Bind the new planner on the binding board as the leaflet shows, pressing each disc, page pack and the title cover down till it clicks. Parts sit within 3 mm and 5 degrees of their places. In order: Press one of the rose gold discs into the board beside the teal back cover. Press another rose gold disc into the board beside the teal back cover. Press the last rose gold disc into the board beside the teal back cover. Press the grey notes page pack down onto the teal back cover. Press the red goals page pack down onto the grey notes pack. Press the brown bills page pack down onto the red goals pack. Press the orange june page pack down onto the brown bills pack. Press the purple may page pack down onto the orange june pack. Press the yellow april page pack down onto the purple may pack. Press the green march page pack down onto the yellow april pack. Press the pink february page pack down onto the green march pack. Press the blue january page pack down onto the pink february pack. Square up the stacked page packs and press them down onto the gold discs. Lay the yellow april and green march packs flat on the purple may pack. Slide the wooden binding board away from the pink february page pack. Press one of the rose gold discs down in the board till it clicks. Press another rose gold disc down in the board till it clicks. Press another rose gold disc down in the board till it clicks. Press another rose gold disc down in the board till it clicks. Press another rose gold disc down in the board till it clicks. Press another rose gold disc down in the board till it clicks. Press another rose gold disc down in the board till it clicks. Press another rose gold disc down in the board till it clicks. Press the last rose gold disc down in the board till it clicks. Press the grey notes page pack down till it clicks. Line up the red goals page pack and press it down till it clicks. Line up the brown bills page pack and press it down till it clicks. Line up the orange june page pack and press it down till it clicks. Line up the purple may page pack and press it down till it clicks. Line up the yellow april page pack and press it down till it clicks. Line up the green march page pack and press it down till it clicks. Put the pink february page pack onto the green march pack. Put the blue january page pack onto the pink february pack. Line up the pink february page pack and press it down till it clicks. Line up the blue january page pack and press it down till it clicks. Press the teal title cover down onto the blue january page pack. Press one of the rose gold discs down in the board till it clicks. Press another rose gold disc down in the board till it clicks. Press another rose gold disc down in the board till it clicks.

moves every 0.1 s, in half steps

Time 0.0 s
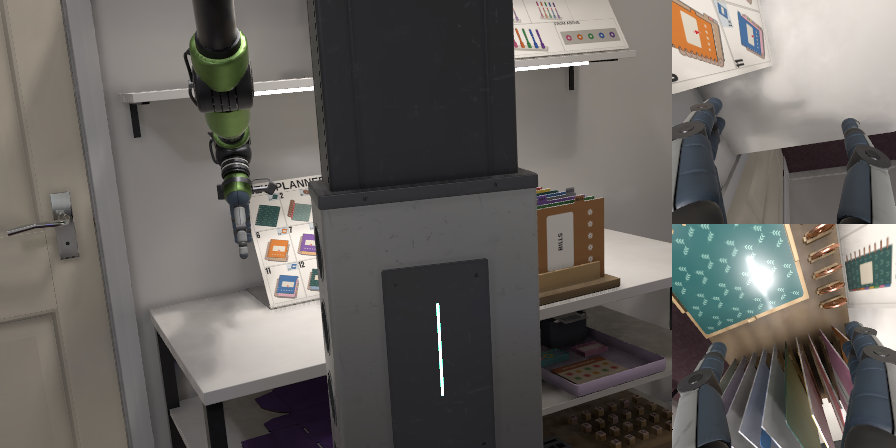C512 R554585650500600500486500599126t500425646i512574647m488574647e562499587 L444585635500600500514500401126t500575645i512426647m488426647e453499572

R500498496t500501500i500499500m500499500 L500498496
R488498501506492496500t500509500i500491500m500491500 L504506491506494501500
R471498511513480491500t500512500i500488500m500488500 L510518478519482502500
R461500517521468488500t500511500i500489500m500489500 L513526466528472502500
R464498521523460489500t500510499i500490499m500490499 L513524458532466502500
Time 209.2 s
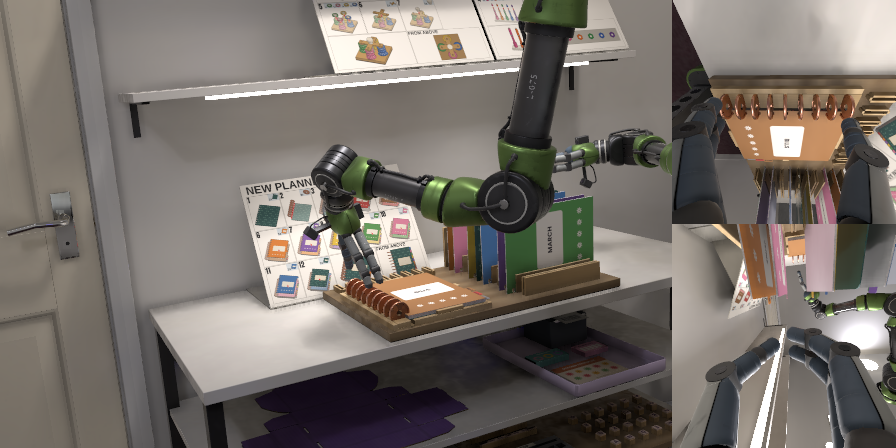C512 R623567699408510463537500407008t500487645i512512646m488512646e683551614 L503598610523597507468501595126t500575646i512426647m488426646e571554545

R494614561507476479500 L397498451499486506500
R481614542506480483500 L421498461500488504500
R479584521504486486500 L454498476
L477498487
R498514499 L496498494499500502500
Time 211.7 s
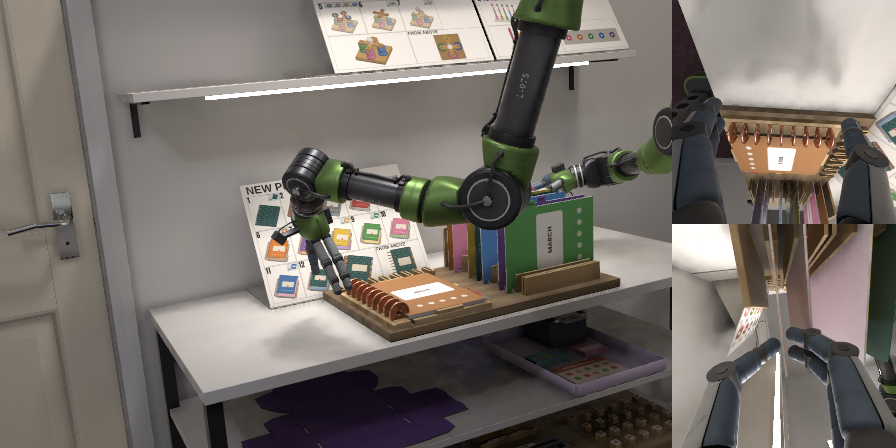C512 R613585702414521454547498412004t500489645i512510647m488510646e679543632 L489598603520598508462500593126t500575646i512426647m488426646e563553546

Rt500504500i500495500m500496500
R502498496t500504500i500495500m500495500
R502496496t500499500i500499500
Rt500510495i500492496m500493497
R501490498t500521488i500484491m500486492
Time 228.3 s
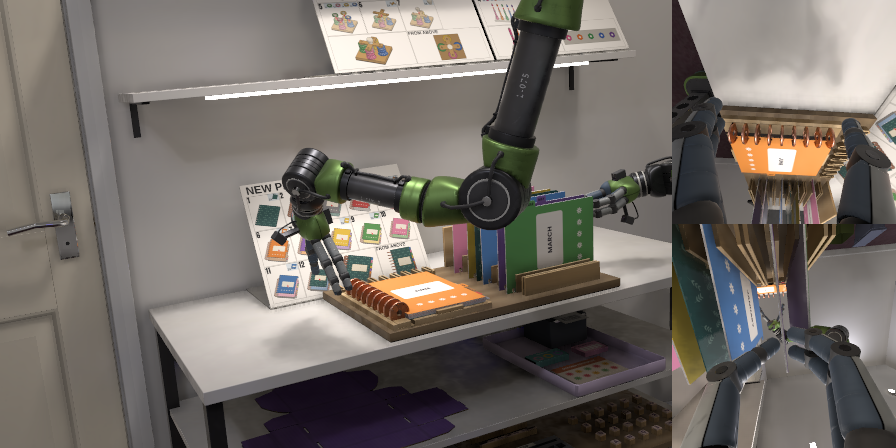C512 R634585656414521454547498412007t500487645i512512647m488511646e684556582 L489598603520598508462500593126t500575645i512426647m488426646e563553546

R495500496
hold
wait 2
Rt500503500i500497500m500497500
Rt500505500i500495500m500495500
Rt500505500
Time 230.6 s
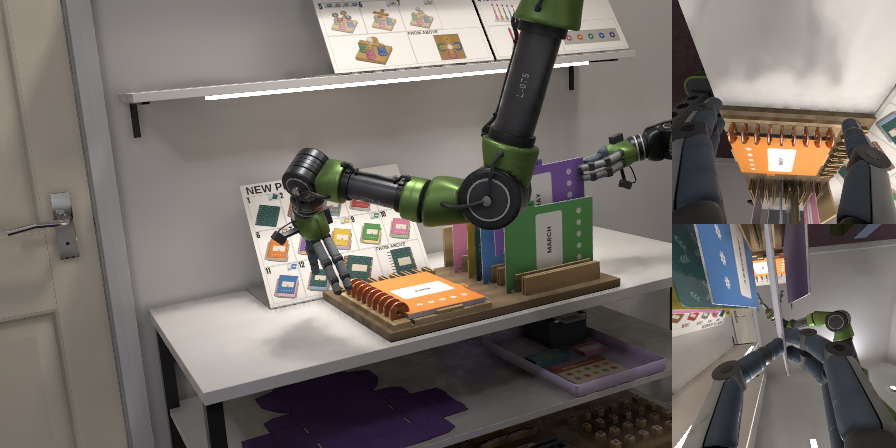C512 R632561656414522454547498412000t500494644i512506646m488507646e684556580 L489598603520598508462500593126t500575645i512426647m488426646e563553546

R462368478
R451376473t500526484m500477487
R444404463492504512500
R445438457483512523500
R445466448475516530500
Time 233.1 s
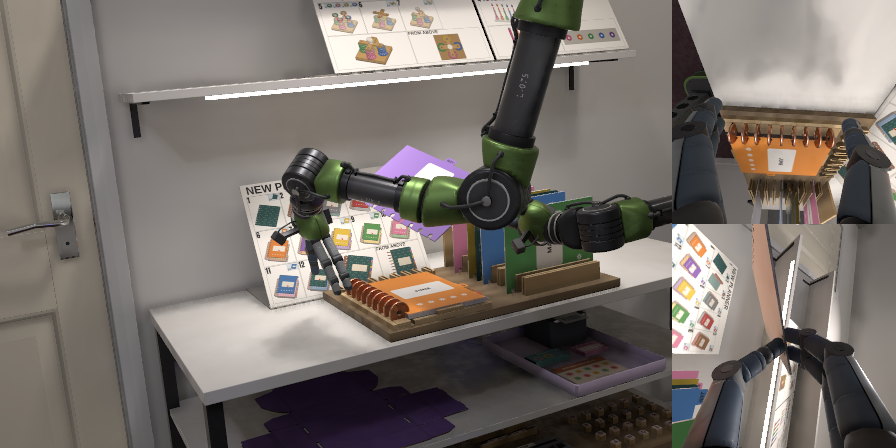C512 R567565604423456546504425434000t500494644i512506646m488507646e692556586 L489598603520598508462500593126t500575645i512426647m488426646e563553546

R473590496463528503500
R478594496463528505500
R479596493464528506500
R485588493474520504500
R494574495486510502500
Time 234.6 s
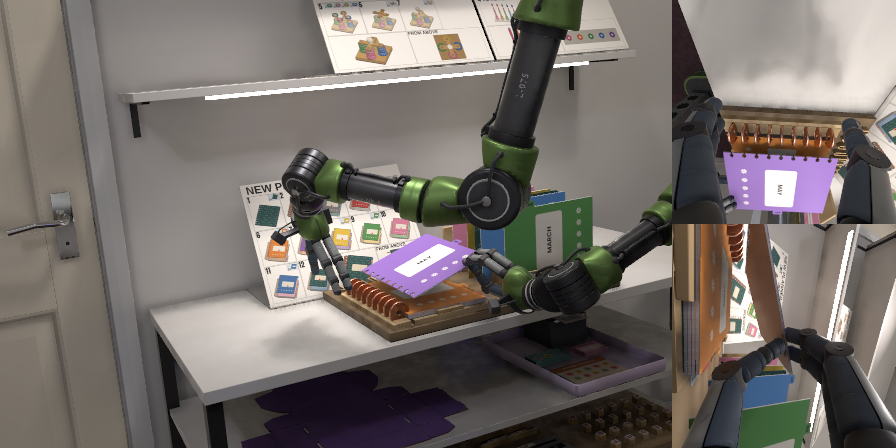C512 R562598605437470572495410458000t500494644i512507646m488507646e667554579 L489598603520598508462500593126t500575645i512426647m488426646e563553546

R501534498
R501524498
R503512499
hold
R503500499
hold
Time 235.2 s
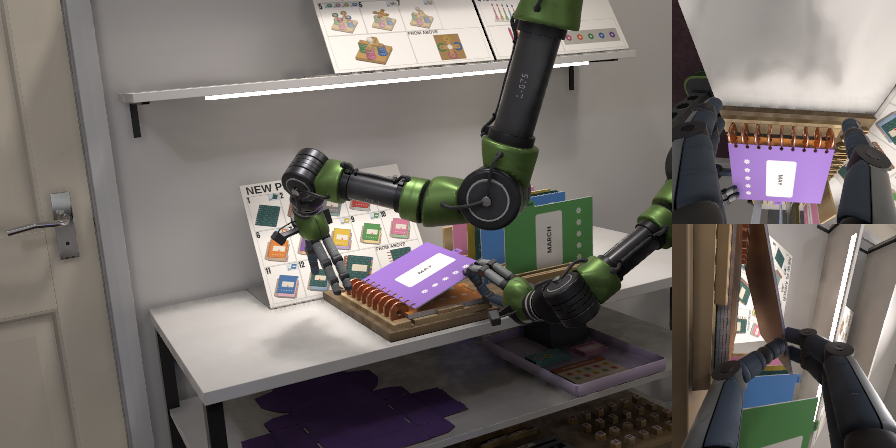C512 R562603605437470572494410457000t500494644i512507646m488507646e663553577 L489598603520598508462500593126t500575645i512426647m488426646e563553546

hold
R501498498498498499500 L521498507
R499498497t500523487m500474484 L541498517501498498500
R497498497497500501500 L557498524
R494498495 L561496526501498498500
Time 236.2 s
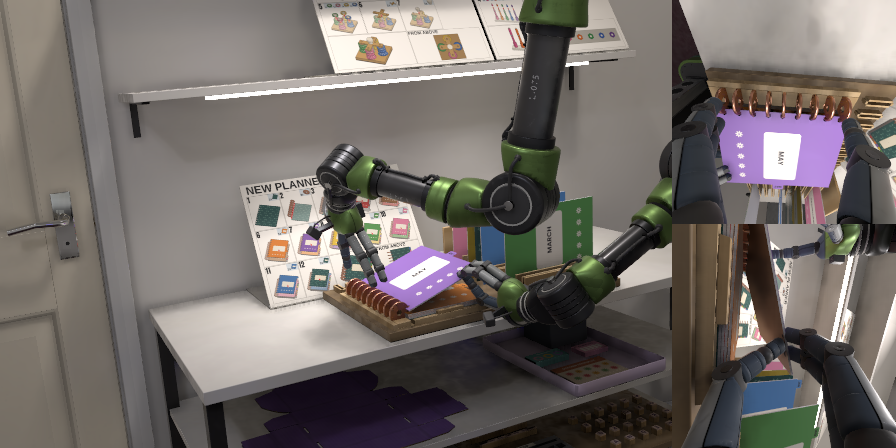C512 R558603603437471572494409458000t500494644i512507646m488507646e660552576 L507598612523597509461501592126t500575645i512426647m488426646e573555544

R498498499497502497500 L561498526
R500502500493504492500 L561504526
R503504499486506491500 L563512527
R503506497481506493500 L555518523
R505510498478508496500 L546522519
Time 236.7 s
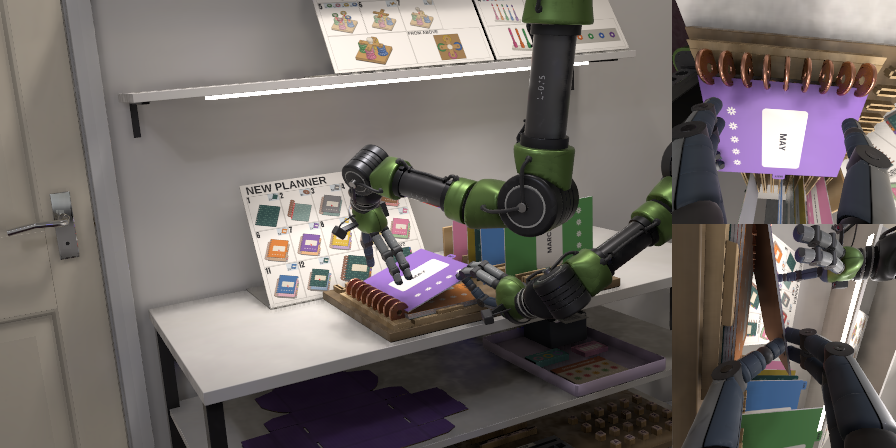C512 R558604603438481576488406467000t500494644i512507646m488506646e660552577 L520600617524597509461501592126t500575645i512426647m488426646e579555541

R504512500474508499500 L532526512
R506514501474506499500 L519526507
R506514501474506499500i500476486 L510528502
R506514501474506499500 L504528500
R504508500480504500500 L504528500
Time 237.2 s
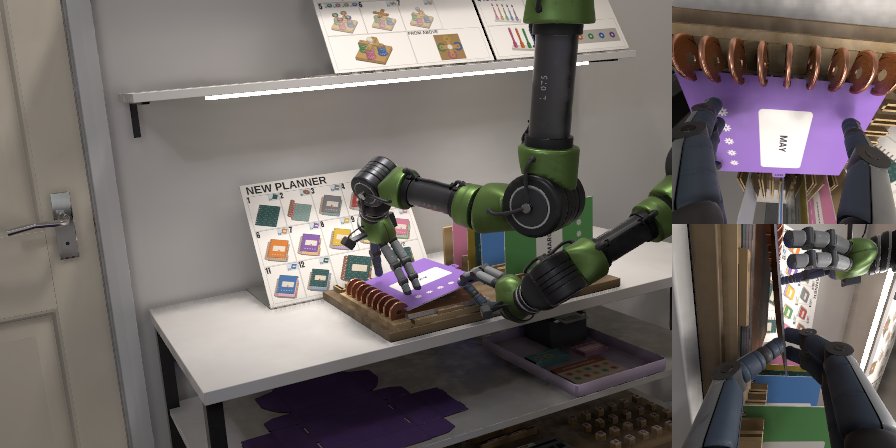C512 R559608603442496581486402486000t500493644i512506646m488506646e663553577 L523606619524597509461501592126t500575645i512426647m488426646e581556540

R503504499 L503526499
L503522499
L501518498
L500512500
hold
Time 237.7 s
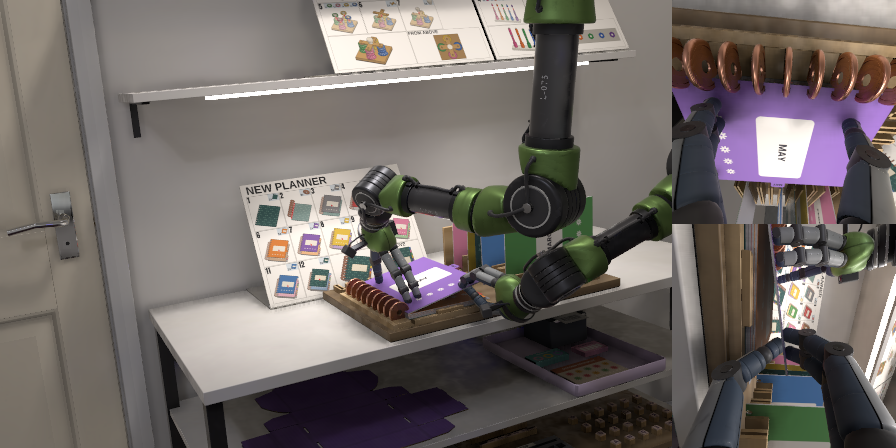C512 R559608603442499581486402489000t500493644i512506646m488506646e663553578 L523610619524597509461501592126t500575645i512425646m488426646e581556540

Li500501500
hold
Li500502500
Rt500519490i500483491m500481489
Rt500507497i500494497m500493497 Li500503501
Rt500499500i500501500m500501500
Rt500498500i500502500m500502500 Lt500499500
Rt500498500i500503500m500503500
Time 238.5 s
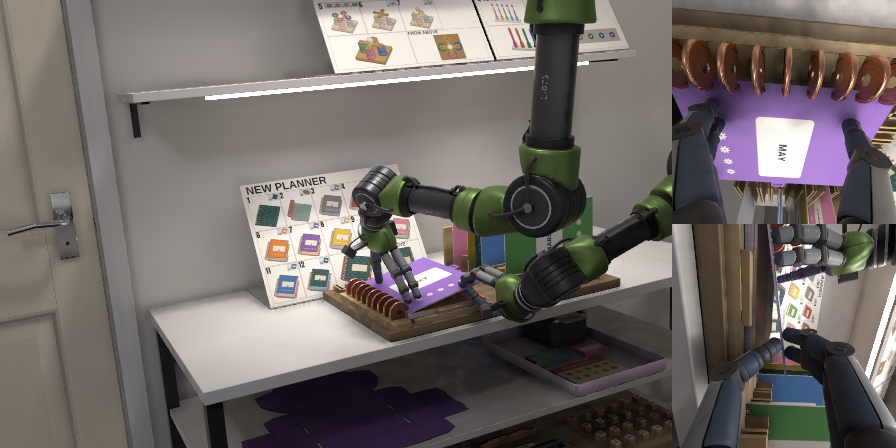C512 R559608603442499581486402489001t500489645i512507646m488507646e663553578 L523610619524597510461500592126t500575645i512425646m488426646e581556540

Li500503502
Rt500500499 Li500504502
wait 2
R504500495 Lt500499501
R508500488 Li500505502
R511502481t500502499
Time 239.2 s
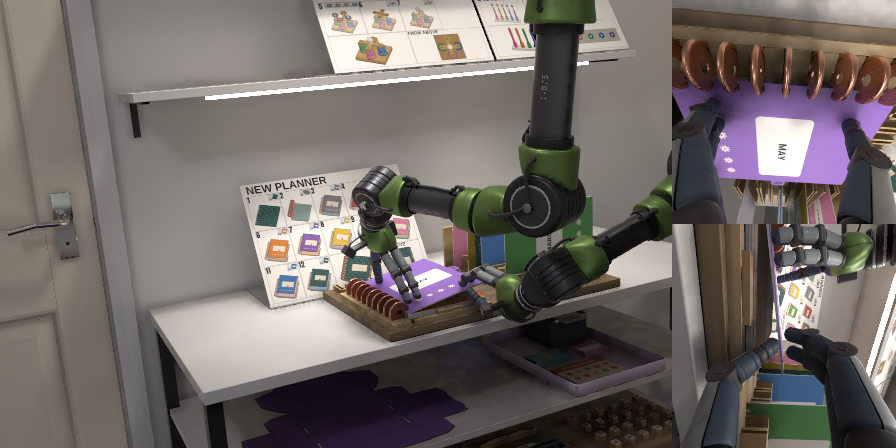C512 R560608603442499581486402489005t500487645i512509646m488509646e663553578 L523610619524597509461501592126t500575645i512425646m488426646e581556540

R513502473
R518500462t500504499
R522490457503498499500 L503502499i500505502
R520456476514492498500i500501500m500501500 L503492499
R516418499528486497500t500499500i500502500m500502500 L506484501500502500500
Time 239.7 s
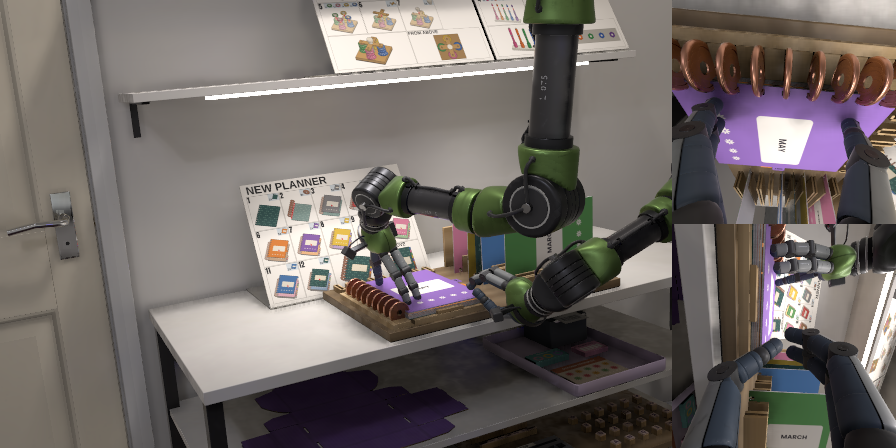C512 R563607596441498580486402487002t500490644i512509646m488509646e666554577 L523610619524597509461501592126t500575646i512427647m488426646e581556540

R513392515536480499500t500498501 L528484511500508500500t500501500
R514386517539476501500t500497501 L554492522498518499500i500498499
R517388516540474503500t500498501i500501501m500501501 L572498531499524497500i500497499
R517392515542472504500 L574502532499526497500
R521396516541472506500 L554512522i500498499
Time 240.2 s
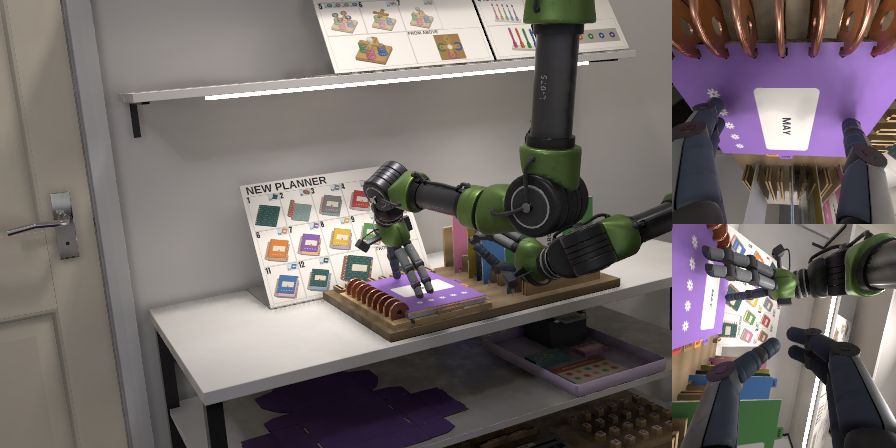C512 R565583598428478566490409459007t500487645i512512647m488512647e681556583 L532609623526597505472502596126t500576646i512427647m488426646e582556540

R523398522541472506500 L528520511500510500500
R527400528542474504500 L510526502
R529402533543474502500 L503526499
R534408542542476500500 L503530497
R536412552543476498500 L503536495t500500499
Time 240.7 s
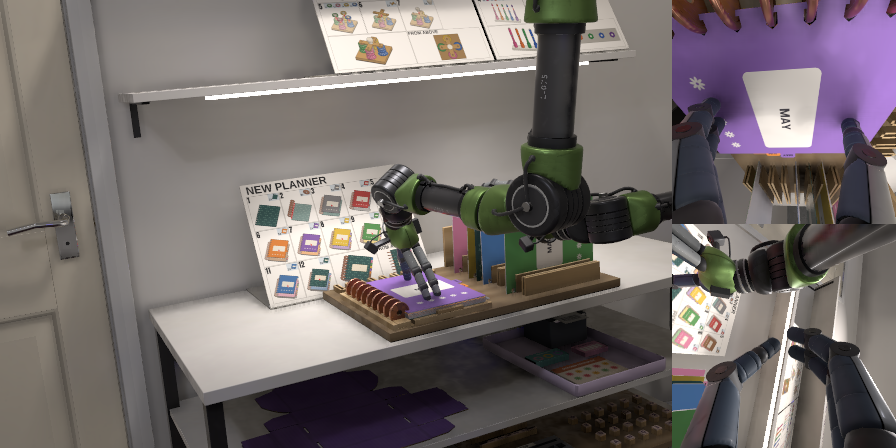C512 R570562604418460541502426433007t500487645i512512647m488512647e699555587 L536611625525597505476502597126t500575646i512424646m488426646e582556540

R540418562542480495500
R544422571543480493500 Li500503502
R551428581543484489500 L503520493i500504502
R558432588543484487500 L503508493i500505503
R565442594542488484500 L503502493i500505503
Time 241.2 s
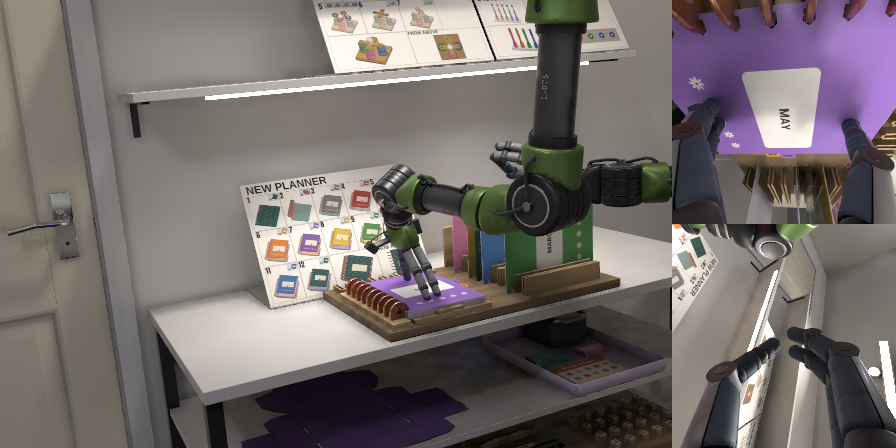C512 R580545618411457515509450414007t500487645i512512647m488512647e715550578 L536611625525597504476502597126t500575645i512424646m488426646e582556540

R572450597541488483500 L504500495i500505502
R580460599537490482500 L505500498
R586470599537490482500 L511502501
R591484599536490479500 L512502503t500499501
R594498598536488479500 L512502503
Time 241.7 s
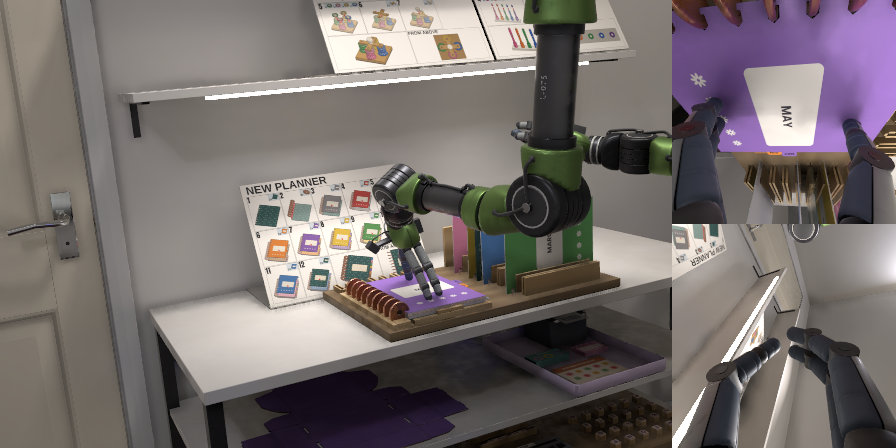C512 R597538639405469496512475404007t500487645i512512647m488512647e706549557 L537611625526597504476503597126t500576645i512427647m488426646e582556539

R595516599533486476500 L503488499
R594534596530486474500 L488468492
R593546594526484472500 L461446480i500501500
R591556588521482472500 L431430468i500498499
R586564586518480471500 L405434454500498500500
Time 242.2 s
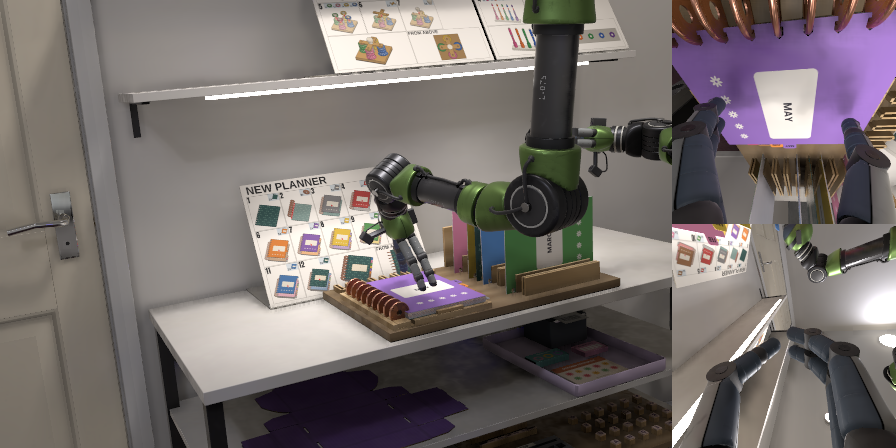C512 R617545659402490481520493402007t500487645i512512647m488512647e687554567 L532604623526597504476502597126t500575646i512428647m488426646e581556540

R578572584515480472500 L390448447499494502500
R567580584513478473500 L381470443500490504500
R556588583512476475500 L377488441500488504500i500499500
R540598580511474476500 L374498440499486506500
R523606574511474481500 L375502440501484507500
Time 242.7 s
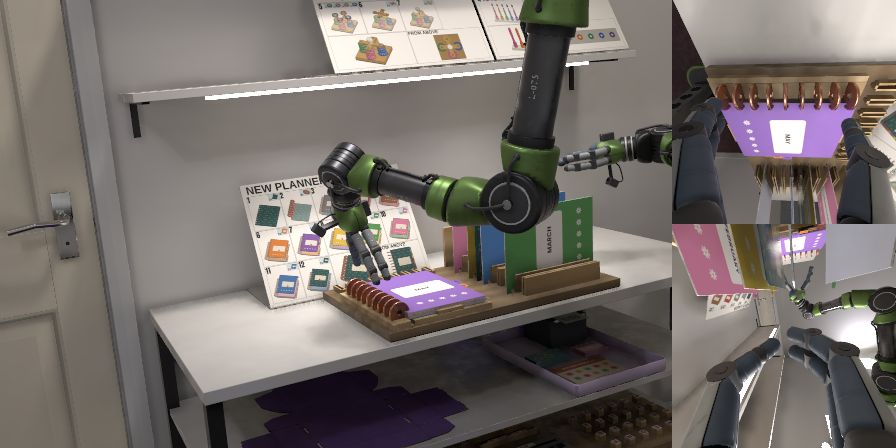C512 R631563677407511465535497406007t500487645i512512647m488512647e685555594 L507597611524597506470501595126t500575646i512426647m488426646e571554545

R501616560510476483500 L392502448501486507500
R484620543509480486500 L414502458500488504500
R480592524506486492500 L446500473
L474498484498496504500
R497516501 L494498493
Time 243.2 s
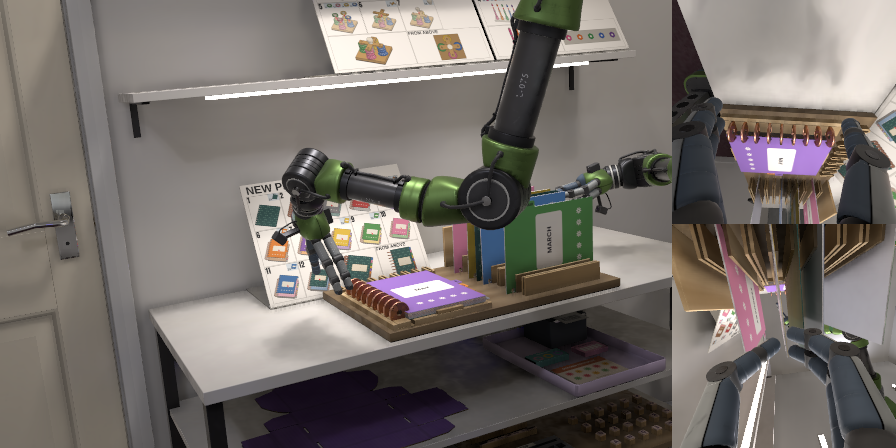C512 R629585686414520453547498412007t500487645i512512647m488512647e685551613 L489598604520598508462500593126t500575646i512426647m488426646e563553546

hold
R502500496
R501498498501500498500
hold
L500500500
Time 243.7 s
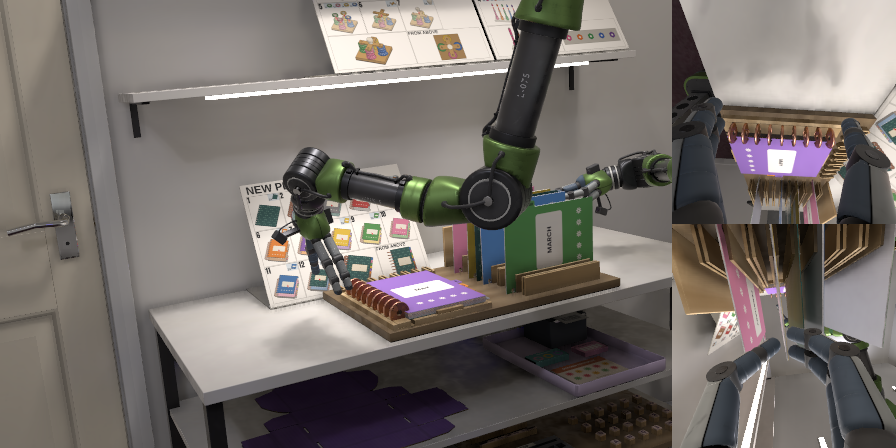C512 R629585686414521453547498412007t500487645i512512647m488512647e685551613 L489598603519598508462500592126t500575646i512426647m488426646e563553546

L500500500
hold
hold
R484500486502500501500
R469500477503500503500
R460500473
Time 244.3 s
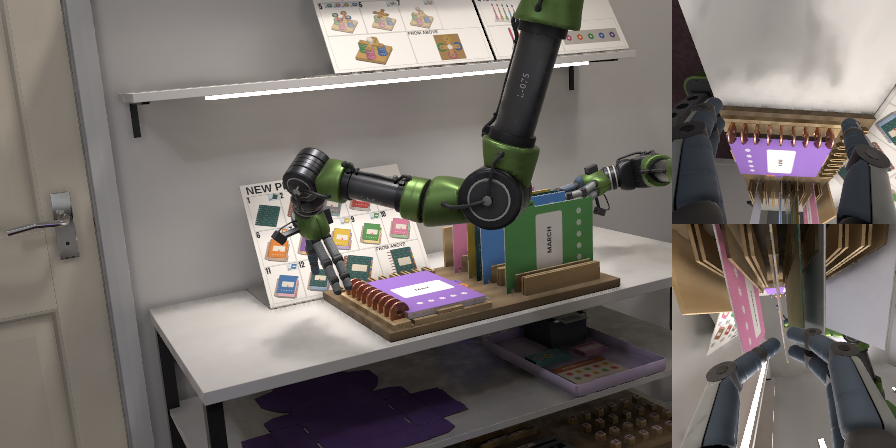C512 R627585685414521453548499412007t500487645i512512647m488512647e684552611 L489598604519598508462500592126t500575646i512426647m488426646e563553546

R466498478
R476498485502500501500
R486498491
Rm500501500
hold
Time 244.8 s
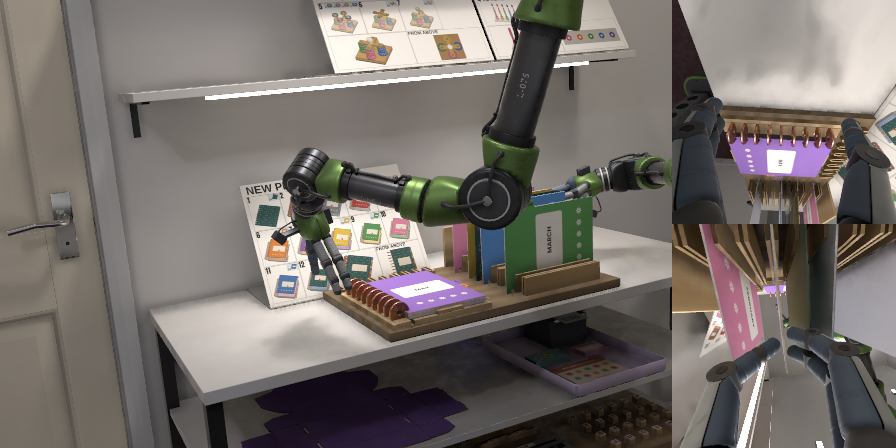C512 R622585682414521453548501412006t500487645i512512647m488510647e683553609 L489598604519598508462500592126t500575646i512426647m488426646e563553546

Rm500502500
L501500498
Rm500503500
Rt500504500i500495500m500498501
Rm500497501
Rt500505500i500494500
Rt500505500i500495500m500495500
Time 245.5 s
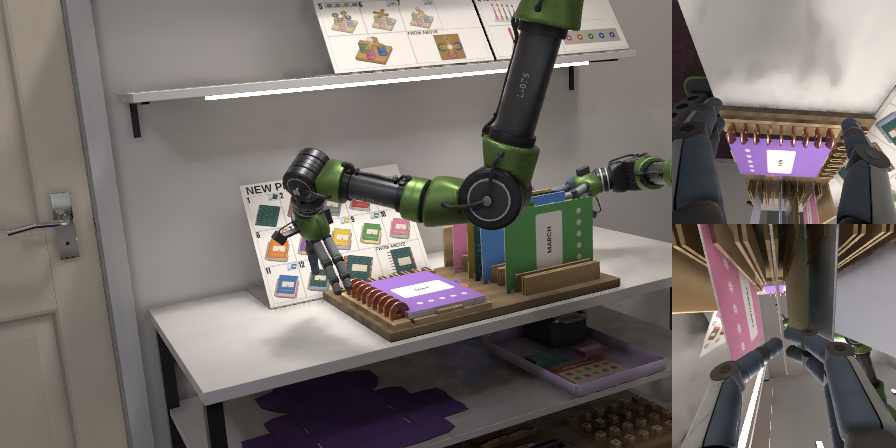C512 R622585682414521453548501412001t500491645i512508647m488508647e683553609 L489598604519598508462500592126t500575646i512426647m488426646e563553546

Rt500505498i500495498m500496498
Rt500516491i500486493m500487494
Rt500526483i500478487m500480488
Rt500527481i500477486m500478487
R501498498t500527482i500476486m500477487
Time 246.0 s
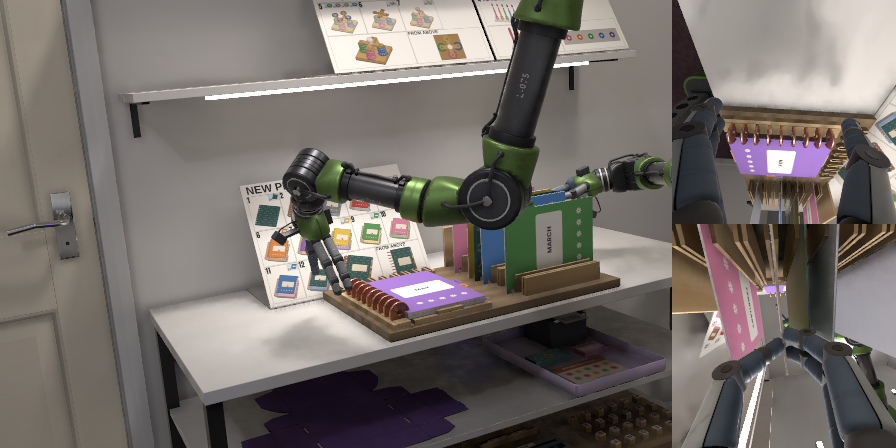C512 R622585682414521454548501412000t500493644i512506646m488506646e683553608 L489598604519598508462500592126t500575646i512426647m488426646e563553546

Rm500478488
R501494498t500526483
R501484498
R501468498
R501440498
R502412496
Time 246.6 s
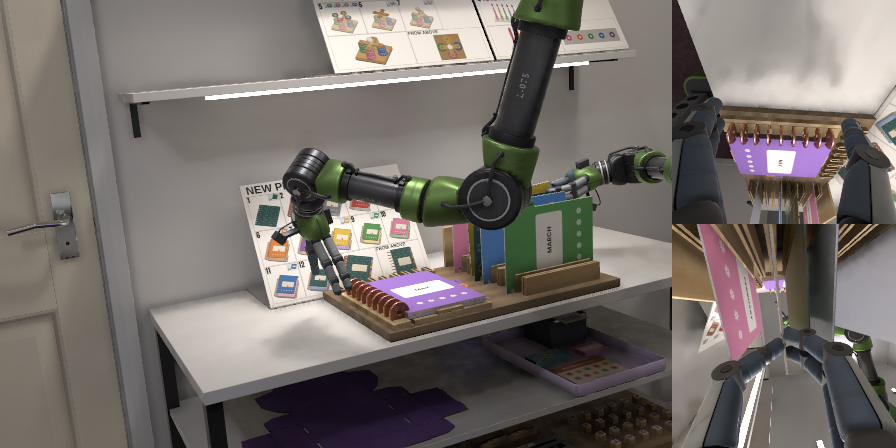C512 R622579682414521454548500412000t500493644i512506646m488506646e683553607 L489598604519598508462500592126t500575646i512426647m488426646e563553546

R500388496
R494374493
R486368487
R477366483
R463368476
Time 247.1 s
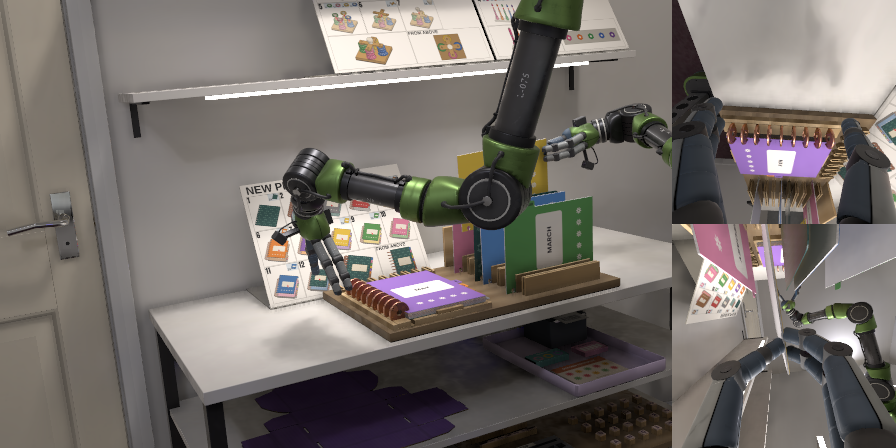C512 R619552680414521454547501412000t500493644i512506646m488507646e683554605 L489598604519598508462500592126t500575646i512426647m488426646e563553546

R452376471498500504500
R448406454491506514500
R453438439482512525500
R459468426476516533500
R462480421473518536500
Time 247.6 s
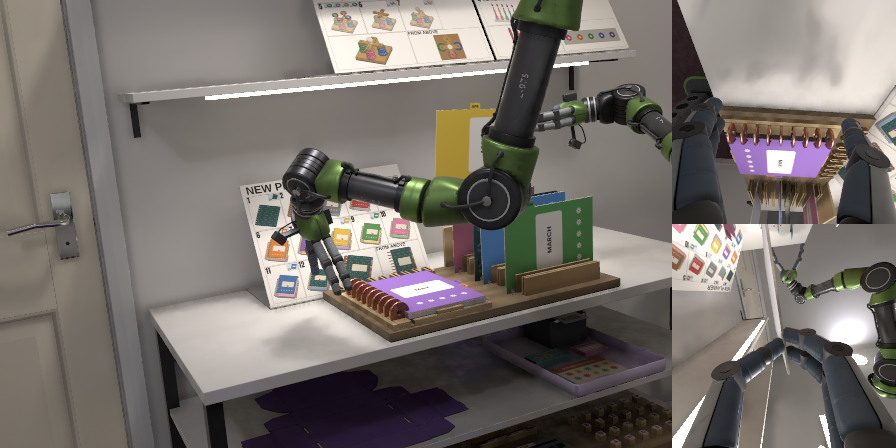C512 R608536669409506458542498409000t500493644i512506646m488507646e682555597 L489598604519598508462500592126t500575646i512426647m488426646e563553546

R462488419473520536500
R461492418471522535500
R457494416470522532500
R455498416469524530500
R452502412468524527500
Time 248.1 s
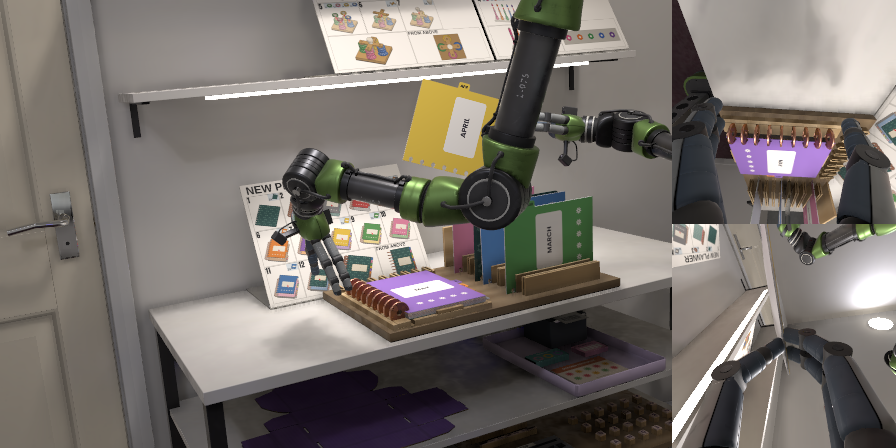C512 R598534652406477476528486405000t500493644i512506646m488507646e689555572 L489598604519598508462500592126t500575646i512426647m488426646e563553546

R451508409467524524500
R449514406464524521500
R448520403463524518500t500525485m500476487
R446528402462524516500
R446532402462522516500
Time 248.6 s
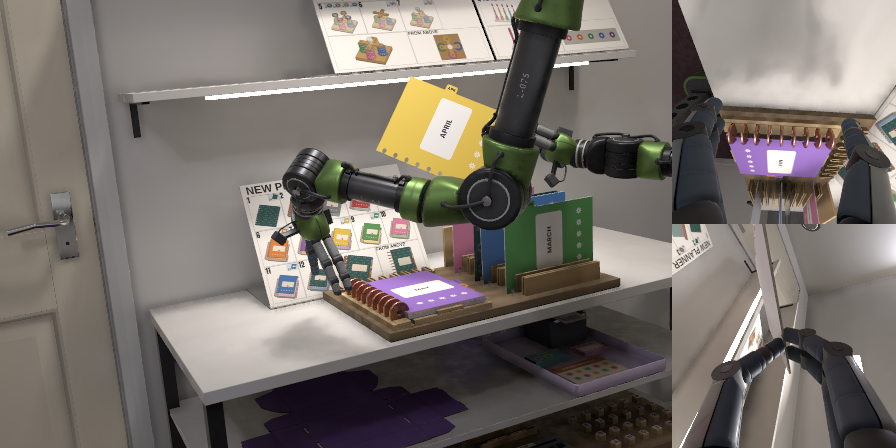C512 R586537632408460501515464408000t500494644i512506646m488507646e709550564 L489598603519598508462500592126t500575646i512426647m488426646e563553546

R446540402461522517500
R447546405461522517500
R447554410461522517500
R451564416462520516500
R450572426463522514500
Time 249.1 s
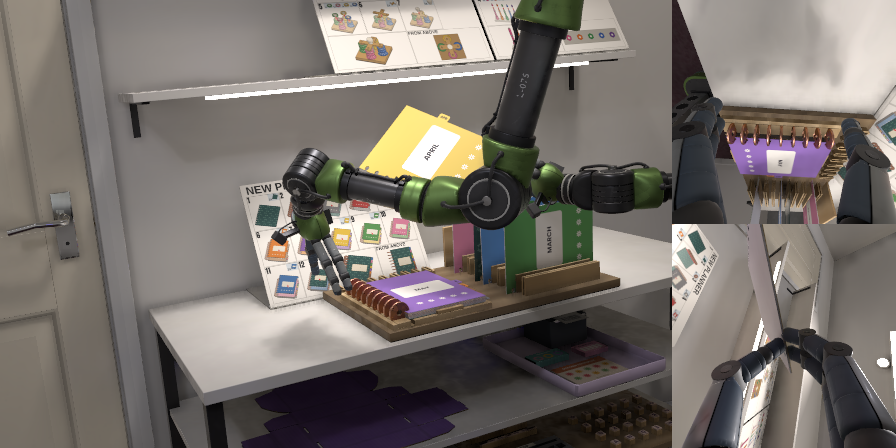C512 R575549614416453528507440421000t500494644i512506646m488507647e710552583 L489598604519598508462500592126t500575646i512426647m488426646e563553546

R454580437464522512500
R455588450463524509500
R458594461461526508500
R461600475462526507500m500475485
R466606482463526505500
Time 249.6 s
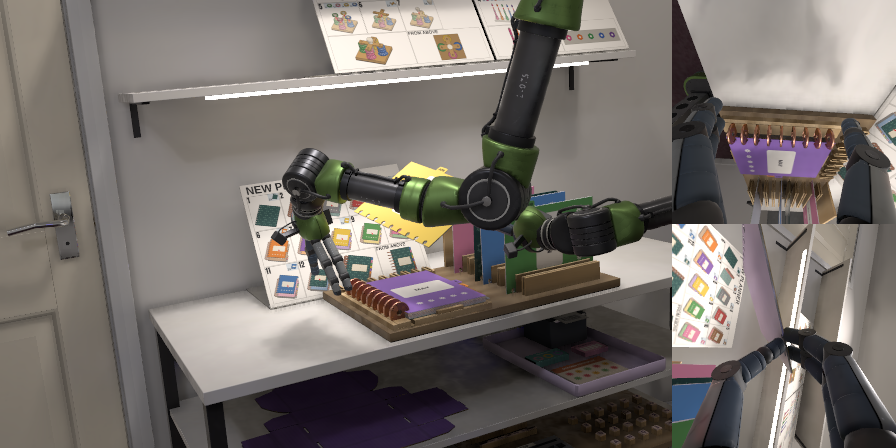C512 R565569606427459555499420440000t500494644i512506646m488507647e689556585 L489598604519598508462500592126t500575646i512426647m488426646e563553546

R472610485463526505500
R478610485462524507500
R486596487473518505500
R496580494
R501554498496502500500
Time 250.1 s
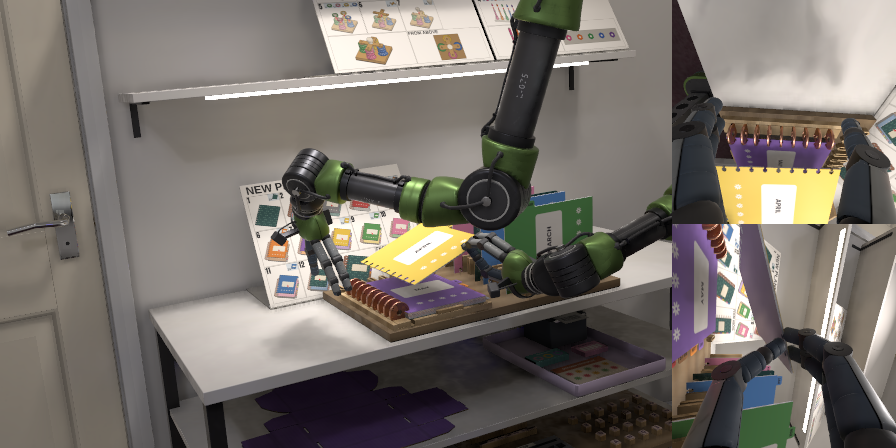C512 R562591604437469572495410457000t500494644i512506646m488507647e671555580 L489598603519598508462500592126t500575646i512426647m488426646e563553546

R503536499
hold
R503508499
hold
hold
